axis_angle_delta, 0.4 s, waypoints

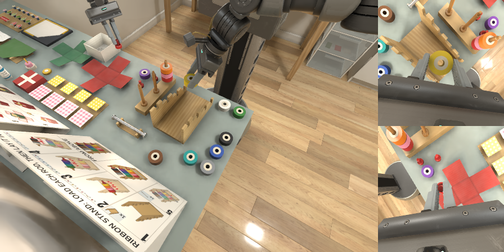R 505 -309 982, 12 44 -89, 97 -26 0, 11. L 504 49 988, 28 -35 -89, -79 -61 0, 48. Camera 903 304 1437, -45 -29 -84, -58 81 3

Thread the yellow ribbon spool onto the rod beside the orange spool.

right position: 0.1 0.0 0.0; rotation: -0.09 0.05 -0.99 0.6; gripper: 0.0
left position: -3.8 -11.0 0.1; rotation: -0.61 -0.79 -0.01 0.6; gripper: 3.8
